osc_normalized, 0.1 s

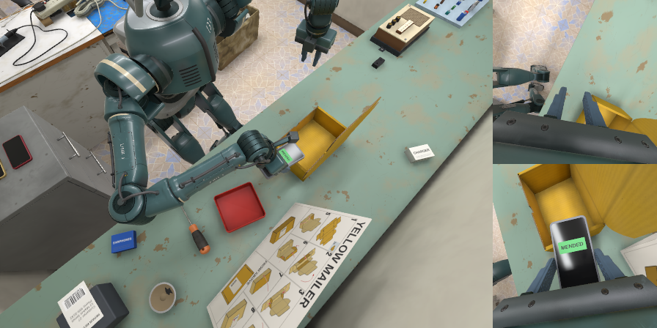R 473 -102 924, 21 42 -88, 90 -43 1, 72. L 387 248 1001, 1 14 -99, 100 0 1, 32. Base. Camera 559 -403 1576, -23 33 -92, 84 54 -2

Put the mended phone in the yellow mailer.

[0.043, 0.142, -0.011, 0.002, -0.003, 0.044, -0.19, 0.000, 0.000, 0.000, 0.000, 0.000, 0.000, 0.42, 0.000, 0.000, 0.000]
